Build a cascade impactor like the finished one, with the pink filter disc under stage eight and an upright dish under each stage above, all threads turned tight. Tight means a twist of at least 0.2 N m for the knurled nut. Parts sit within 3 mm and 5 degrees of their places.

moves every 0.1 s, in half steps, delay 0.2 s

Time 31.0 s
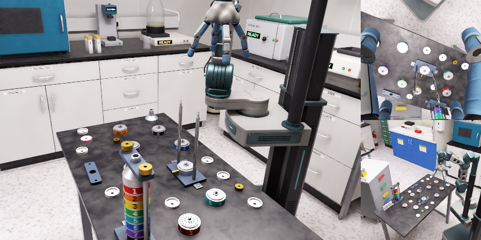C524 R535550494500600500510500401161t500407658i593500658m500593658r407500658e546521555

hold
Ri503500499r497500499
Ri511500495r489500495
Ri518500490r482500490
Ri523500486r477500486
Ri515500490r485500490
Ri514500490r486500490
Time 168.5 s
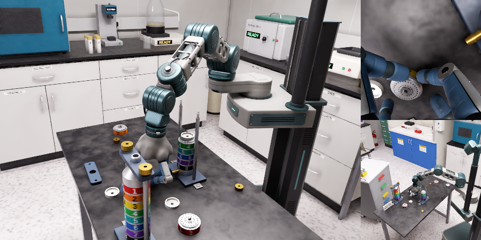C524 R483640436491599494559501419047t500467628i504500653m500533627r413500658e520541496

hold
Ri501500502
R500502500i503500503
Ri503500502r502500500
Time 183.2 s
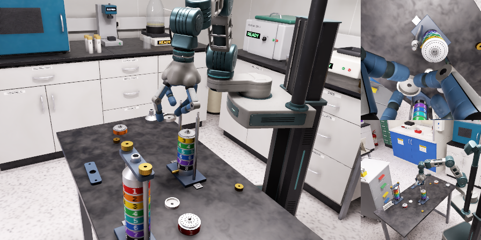C524 R506585454495600497550500413047t500467628i497500649m500533627r442500659e535510522

R548530523496500508500
R531556515493500511500
R518566509492500512500
R508558504493500511500
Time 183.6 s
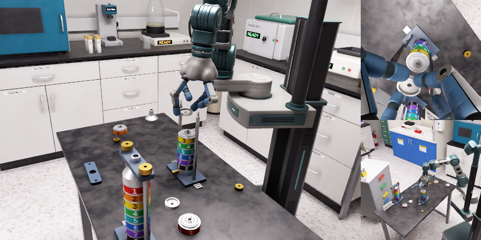C524 R516589459490599495550500413047t500467628i497500649m500533627r442500659e541506529

R506540500496500508500
R503520500
R500506500498500501500
R500500500
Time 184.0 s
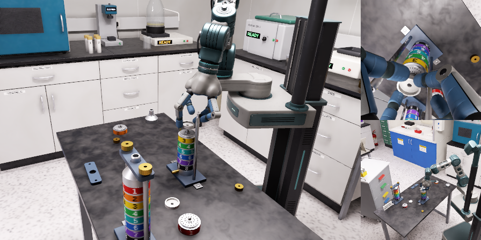C524 R517598459484598492549501413047t500467628i497500649m500533627r442500659e542507529

hold
hold
R500502500502500499500
R500504500503500495500
R500508500503500495500
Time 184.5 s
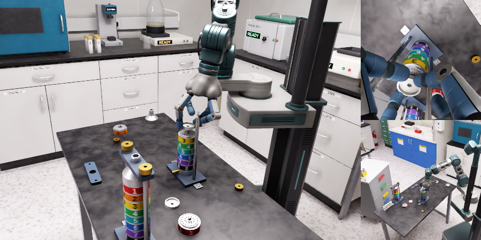C524 R517598459484598491549500413047t500467628i497500649m500533627r442500659e542507529

R498512501503500495500
R500512500
R500510500
R500508500
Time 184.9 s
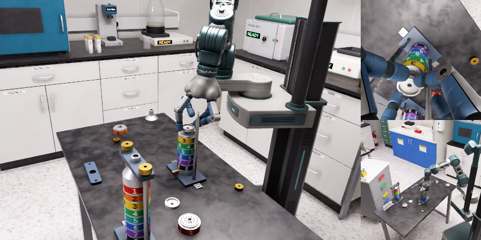C524 R517600459488599494550501413047t500467628i497500649m500533627r442500659e541508527

R500506500
R500504500
hold
hold
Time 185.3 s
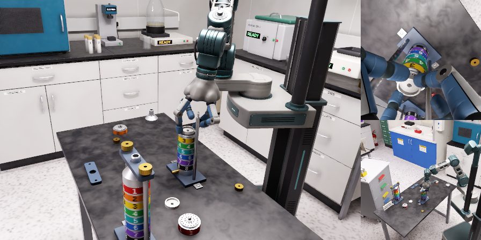C524 R517602459488599494550500413047t500467628i497500649m500533627r442500659e541508527

Ri504500503r492500500
Ri506500504
Ri506500504
Ri505500503r492500499
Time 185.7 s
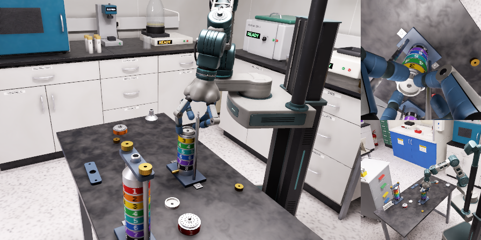C524 R517602459488599494550500413047t500467628i498500649m500533627r439500659e541508527

Ri503500502r492500499
Ri501500501r493500499
Rr495500500
Rr496500500
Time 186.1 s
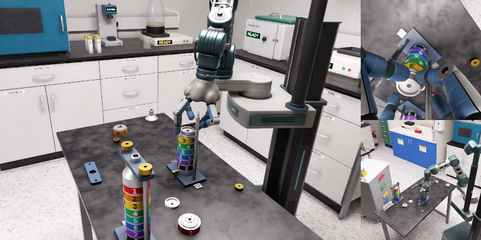C524 R517602459488599494550500413047t500467628i504500653m500533627r430500658e541508527

Rr496500500
Rr496500500
Rr496500500
Rr496500500
Rr496500500
Rr496500500
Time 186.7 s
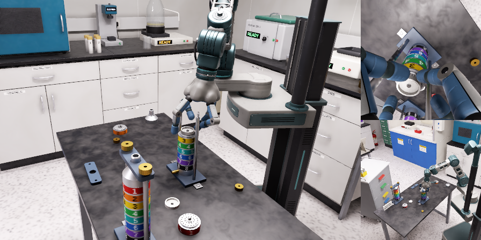C524 R517602459488599494550500413047t500467628i504500653m500533627r422500658e541508527

Rr496500500
Rr496500499
Rr496500499
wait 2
Rr498500500
hold
Rr498500500
hold
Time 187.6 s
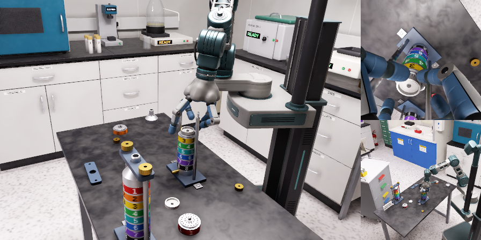C524 R517602459488599494550500413047t500467628i504500653m500533627r414500658e541508527

R498490507
R493478516
R483480533
R472490547
R460500565
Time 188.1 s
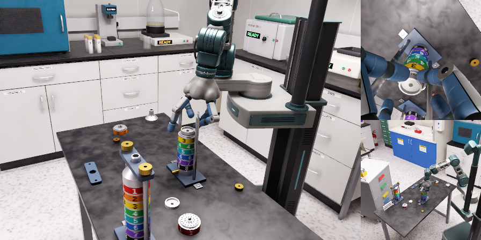C524 R516599461488599494550500413047t500467628i504500653m500533627r413500657e540507531

R450508581502500499500
R444512589
R443512590
R444510592
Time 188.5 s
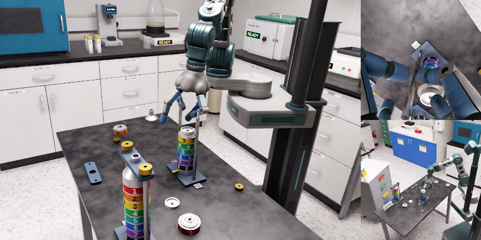C524 R507600476488599494550500413047t500467628i504500653m500533627r413500657e538505542

R444510592
R444512592
R444512589502502499500
R441512589e486506546
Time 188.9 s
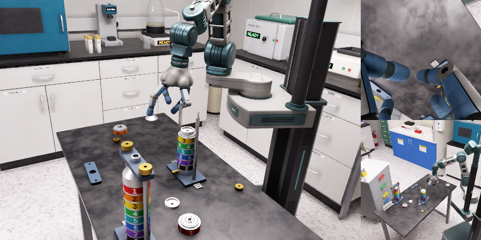C524 R495602496489599494550500413047t500467628i504500653m500533627r413500657e537503554

R440514587502500499500
R436516585
R429520578
R424524572500500500500
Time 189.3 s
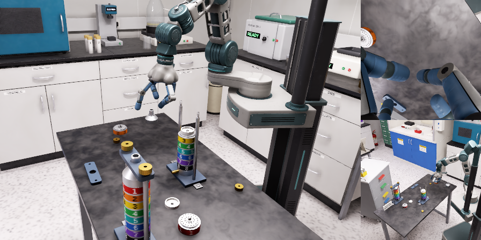C524 R482605515490599495549500413047t500467628i504500653m500533627r413500657e533505563

R419526565
R416528550
R416532531500502500500
R430528517
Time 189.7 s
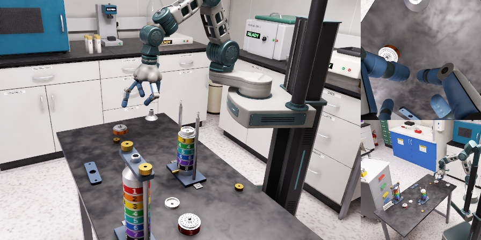C524 R466610529491599494550500413047t500467628i504500653m500533627r413500657e523509565

R450522506
R473510499
R490504498
hold
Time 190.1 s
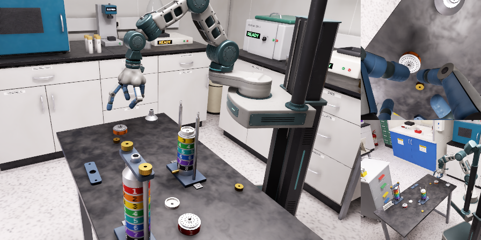C524 R453616533491599494549500413047t500467628i504500653m500533627r413500657e514514563

hold
R500520500
R500542500
R500562503
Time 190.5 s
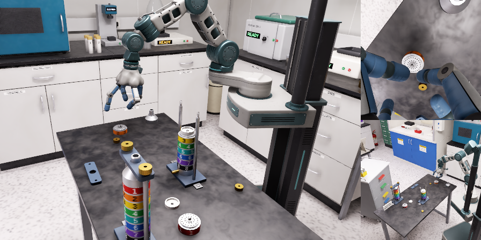C524 R452616532490599494549500413047t500467628i504500653m500533627r413500657e513515563

R500568503
R500566503
R500558500
R500548500
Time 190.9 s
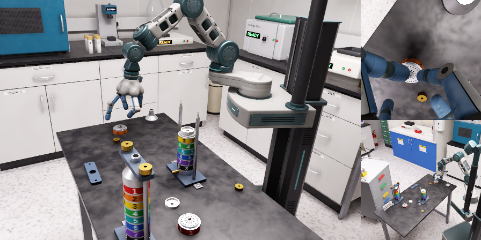C524 R452630533491599495549500413047t500467628i504500653m500533627r413500657e508520560

R500538500
R500528500
R502520499
hold
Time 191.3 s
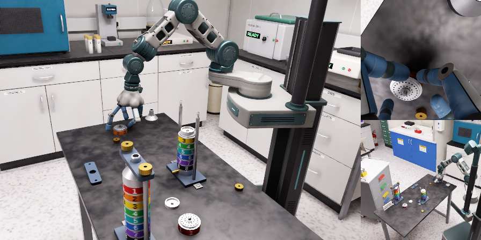C524 R452640533491599495549500413047t500467628i504500653m500533627r413500657e504525558

R500504500
Ri503500502
Ri505500503
Ri504500502r504500500
Ri496500496r508500502
Ri494500495r508500502
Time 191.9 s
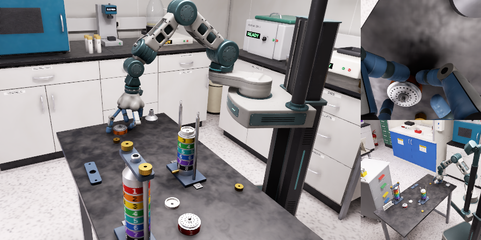C524 R452641533490599495549500413047t500467628i502500652m500533627r413500658e504525558

Ri492500494r508500501
Ri496500497
Ri499500499r505500500
Ri501500501r505500500
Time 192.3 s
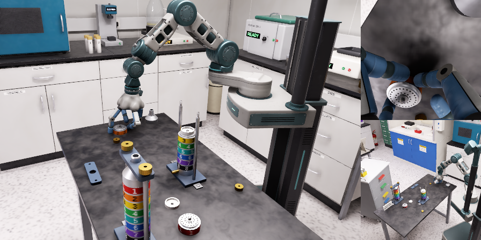C524 R452641533490599495549500413047t500467628i497500648m500533627r422500659e504525558

Ri502500501r506500500
Ri503500502
hold
hold
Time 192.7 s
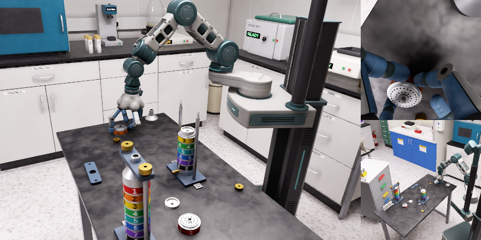C524 R452641533490599495549500413047t500467628i499500649m500533627r426500659e504525558

Ri498500499r507500500
Ri496500497
Ri493500496
Ri491500494
Ri490500493
Ri489500492
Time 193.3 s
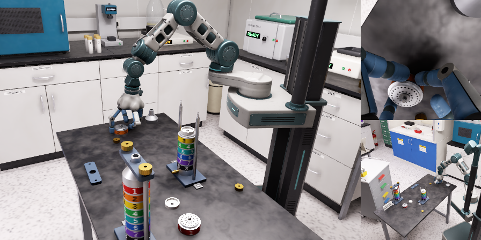C524 R452641533490599495549500413047t500467628i499500649m500533627r427500658e504525558

hold
hold
hold
R500496500
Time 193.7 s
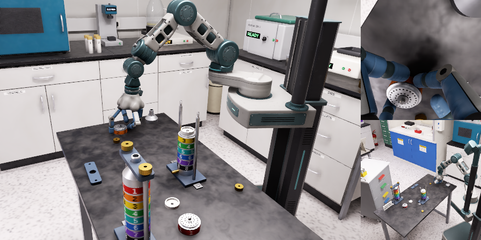C524 R452641533490599495549500413047t500467628i496500648m500533627r425500658e504525558

R500490500
R502474499
R506458498
R521444488
R540438477
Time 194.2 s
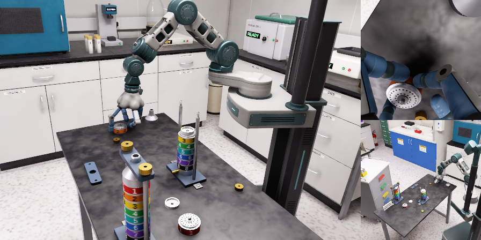C524 R452638533490599495549500413047t500467628i496500648m500533627r425500658e506522559

R564446462
R582456452
R591462447
R593462446
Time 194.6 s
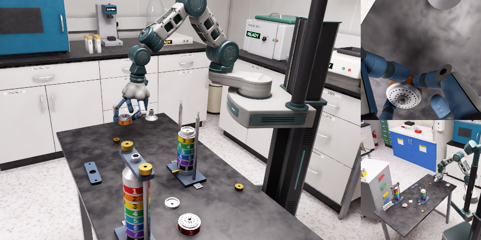C524 R462626527490599494549500413047t500467628i496500648m500533627r425500658e518513558

R593464446
R591464444
R591462444
R593462446
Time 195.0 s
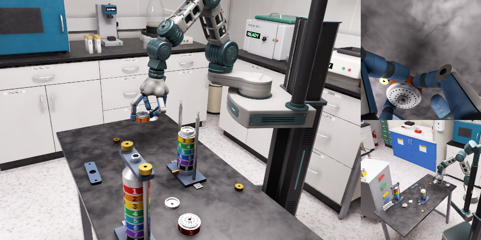C524 R482618515490599495549500413047t500467628i496500648m500533627r425500658e530506557

R591464447
R590464445
R591462444
R591462444
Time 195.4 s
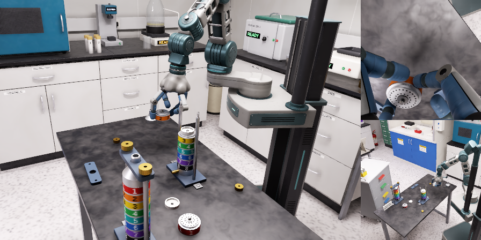C524 R502610503490599494549500413047t500467628i496500648m500533627r425500658e540502557

R588462439
R581460435500498497500
R568458422
R552460412
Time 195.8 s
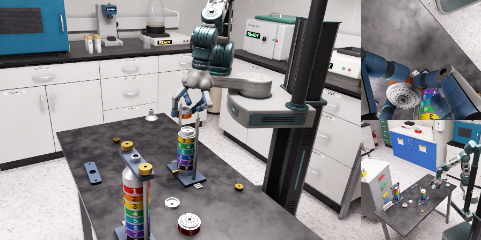C524 R521602491490599494549500413047t500467628i496500648m500533627r425500658e544501554

R523466403e499516430
R494474403
R466496422
R451518442
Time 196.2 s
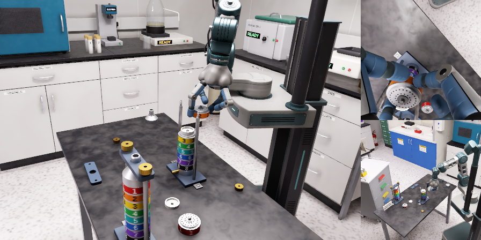C524 R529594472491599495549500413047t500467628i496500648m500533627r425500658e544504540

R453524463
R465518480
R482508491
hold
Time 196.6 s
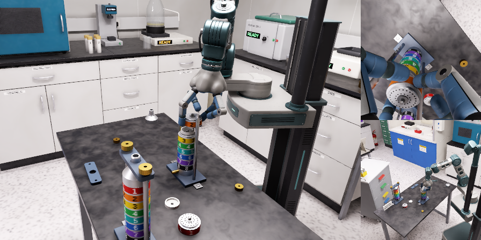C524 R520597461491600495549500413047t500467628i496500648m500533627r425500658e541508529

R498500501
hold
hold
hold
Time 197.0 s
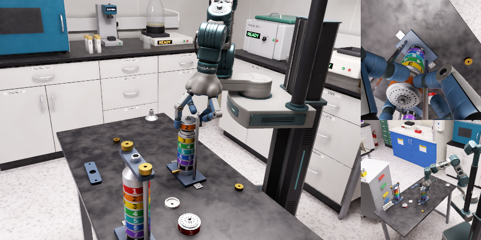C524 R519597460491599495549500413047t500467628i496500648m500533627r425500658e540508529

R503506500498500501500
R503514500
R501518502498500501500
R500516503
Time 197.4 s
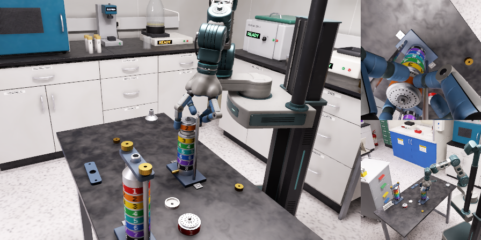C524 R519599460491599494549500413047t500467628i496500648m500533627r425500658e541508529

R501514502
R500514500
R500512500
R500508500
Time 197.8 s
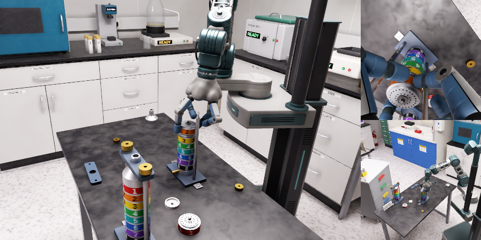C524 R519602460490599494550499413047t500467628i496500648m500533627r425500658e540508528

R500506500
R500504500
R500502500
hold
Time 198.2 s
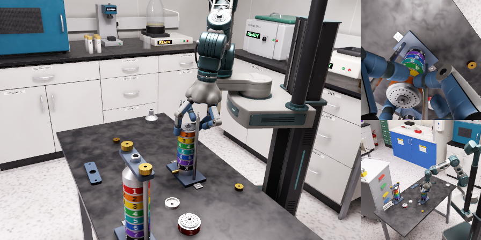C524 R519604460490599494549499413047t500467628i496500648m500533627r425500658e540509528

hold
Ri509500506r498500501
Ri513500508r499500501
Ri513500508r500500502
Ri508500505r500500502
Ri502500503r496500500
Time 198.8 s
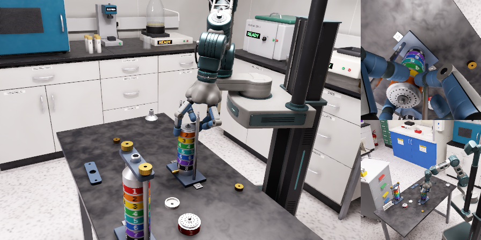C524 R519604460490599494549499413047t500467628i504500653m500533627r423500658e540509528

Rr492500499
Rr491500498
hold
Ri501500500
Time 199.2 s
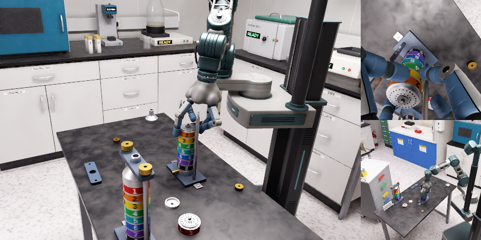C524 R519604460490599494549499413047t500467628i508500657m500533627r418500659e540509528

hold
hold
R502484499
R503470495500502500500
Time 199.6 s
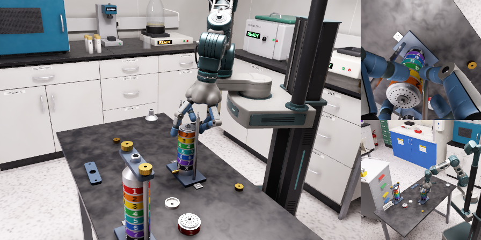C524 R519604460490599494549499413047t500467628i509500657m500533627r413500658e540509528

R509468482
R513476468500504500500
R518490450500508503500
R523504434500510503500
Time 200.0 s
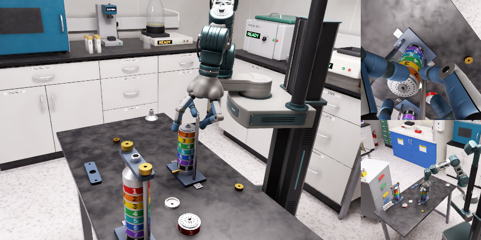C524 R521598456490599493548499412047t500467628i509500657m500533627r413500658e541508526

R528516419498510504500
R531526409498512504500
R532528405498512504500
R532530405498512504500
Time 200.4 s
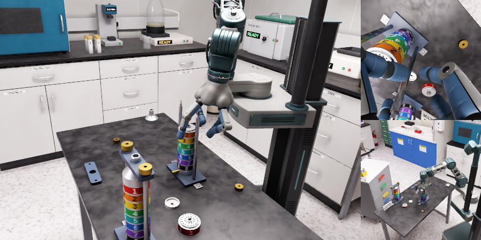C524 R526601440487599494541500409047t500467628i509500657m500533627r413500658e544513511

R532530405497512505500
R528530409497512505500
R507538418497512505500
R479546434498510504500
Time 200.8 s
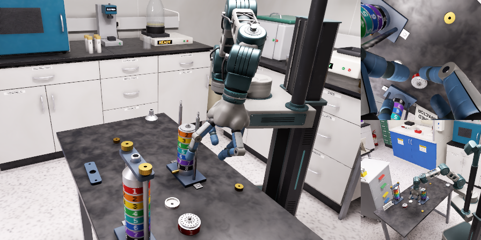C524 R533607420484599495532500405047t500467628i509500657m500533627r413500658e550523491

R444548471
R420544507
R411534533e447514524
R420526539
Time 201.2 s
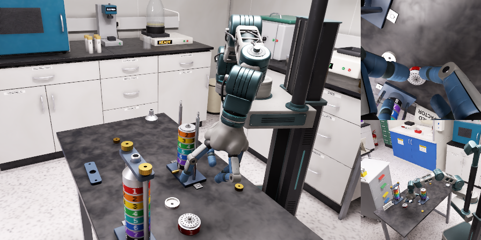C524 R523617412482598496528501404047t500467628i509500657m500533627r413500658e548532482

R440518535498500501500
R461512525
R482506515
R492502506
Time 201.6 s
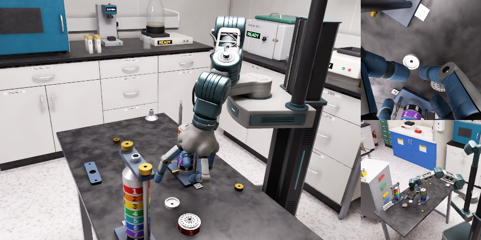C524 R510622419482598495528500404047t500467628i509500657m500533627r413500658e540532487

hold
hold
Ri492500495r504500500
Ri491500494
Rr505500500
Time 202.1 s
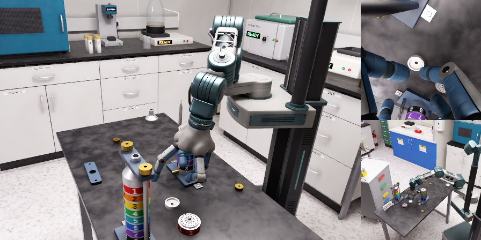C524 R509622420482598495528500404047t500467628i508500656m500533627r414500658e539532488

Ri494500495r505500500
Ri495500496r505500500
Ri496500496r505500500
Ri497500497r505500500
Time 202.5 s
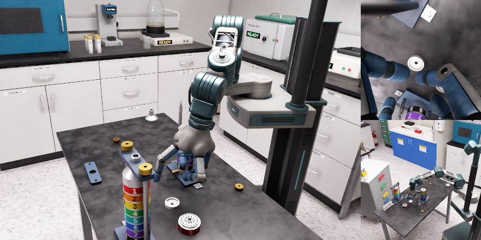C524 R509622420482598495528500404047t500467628i499500650m500533627r421500658e539532488

Rr505500500
Rr504500500
hold
hold
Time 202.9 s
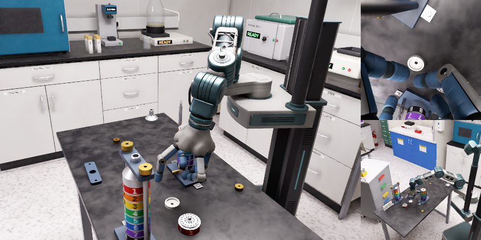C524 R509622420482598495528500404047t500467628i496500647m500533627r426500658e539532488

R500524500
R502548499
R500564497
R502566499
R500560500
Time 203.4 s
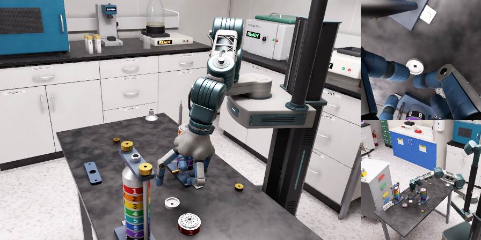C524 R509629420482598495528501404047t500467628i496500647m500533627r427500658e539536485

R500548500
R500534500
R500522500
hold
